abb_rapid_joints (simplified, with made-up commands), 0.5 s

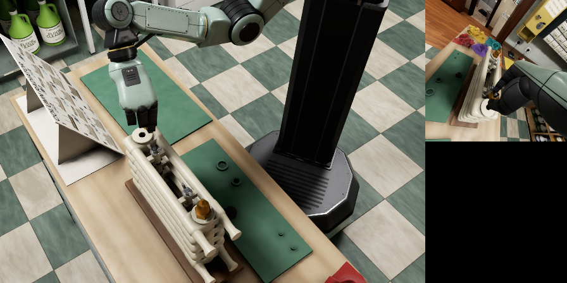R joints 42 47 71 40 -108 -68, 641 -331 297, 2 0 -100, 74 67 2, 11, tips 20 34 148, 21 74 150, 8 54 76, -13 52 67. Torso joints 792. Base. Camera 1227 77 1126, -56 -23 -79, -38 93 0
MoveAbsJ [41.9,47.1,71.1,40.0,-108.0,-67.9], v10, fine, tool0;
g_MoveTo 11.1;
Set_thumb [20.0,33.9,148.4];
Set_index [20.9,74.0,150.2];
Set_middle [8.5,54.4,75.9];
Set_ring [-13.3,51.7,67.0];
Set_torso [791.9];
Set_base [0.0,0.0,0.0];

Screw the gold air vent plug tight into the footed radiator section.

MoveAbsJ [42.7,50.9,59.5,38.6,-106.6,-78.2], v100, fine, tool0;
g_MoveTo 0.0;
Set_thumb [22.3,52.1,143.3];
Set_index [23.8,54.1,143.3];
Set_middle [8.5,54.5,76.0];
Set_ring [-13.3,51.8,66.9];
